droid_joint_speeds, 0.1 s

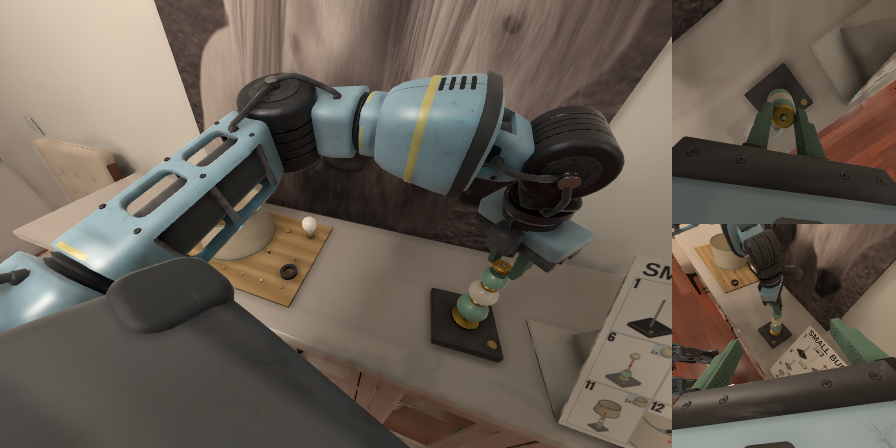R joints 99 59 -18 107 -63 95 -27, 406 -277 467, 36 75 -56, 93 -22 31, 110. L joints 126 11 -95 89 -86 77 47, 509 -40 210, 24 -15 -96, -53 -85 0, 27. Torso joints 460. Base. Head 35 41. Camera 149 49 505, 62 44 -65, 58 -82 0

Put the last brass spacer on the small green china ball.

[-0.01, 0.00, 0.00, 0.00, 0.00, 0.00, -0.01, 0.00, -0.02, 0.00, -0.01, 0.00, -0.02, -0.02, 0.00, 0.99, 0.001, 0.000, 0.000, 0.00, 0.00, 0.00]
